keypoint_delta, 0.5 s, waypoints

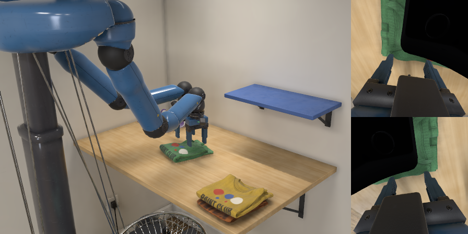R 70 745 1692, -1 100 0, 91 1 41, 66. L 19 746 1803, -1 100 -1, -91 -1 -42, 72. Base. Camera 815, -1 34 94, 100 4 0

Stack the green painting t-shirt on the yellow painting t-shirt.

R429487468534506514508492502 L429487467538506518501492501 B500500500
